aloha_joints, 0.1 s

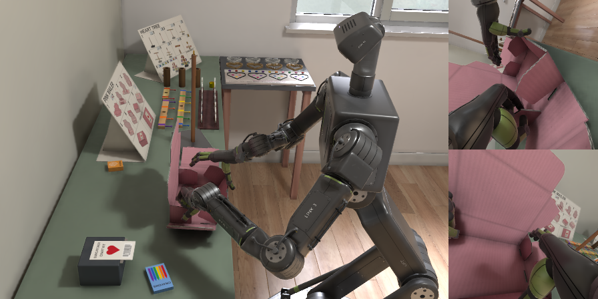R joints 28 27 -59 123 -13 -95 81, 448 -95 845, 31 7 -95, 90 -34 27, 96, tips 12 -36 106, 21 130 107, 4 131 109, -13 131 105, -31 125 83. L joints 36 38 -51 100 62 -45 -54, 508 85 813, 50 -6 -86, -6 99 -11, 0, tips 17 -38 107, 19 -51 109, 6 -46 61, -10 -43 56, -22 -42 51. Torso joints 409. Base. Camera 263 1307 1755, 9 -87 -49, -99 -12 4
[0.625, 0.659, -0.892, 1.745, 1.081, -0.787, -0.937, 0.00, 0.017, -0.038, 0.107, 0.019, -0.051, 0.109, 0.006, -0.046, 0.061, -0.010, -0.043, 0.056, -0.022, -0.042, 0.051, 0.483, 0.471, -1.029, 2.141, -0.224, -1.654, 1.417, 1.00, 0.012, -0.036, 0.106, 0.021, 0.130, 0.107, 0.004, 0.131, 0.109, -0.013, 0.131, 0.105, -0.031, 0.125, 0.083, 0.409, 0.000, 0.000, 0.000]

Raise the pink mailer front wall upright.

[0.617, 0.653, -0.902, 1.719, 1.095, -0.779, -0.959, 0.00, 0.021, -0.061, 0.091, 0.024, -0.030, 0.090, 0.006, -0.045, 0.063, -0.010, -0.043, 0.056, -0.021, -0.041, 0.052, 0.507, 0.465, -1.004, 2.115, -0.125, -1.658, 1.413, 1.00, 0.016, -0.036, 0.106, 0.021, 0.129, 0.108, 0.004, 0.131, 0.108, -0.013, 0.131, 0.105, -0.031, 0.125, 0.083, 0.409, 0.000, 0.000, 0.000]
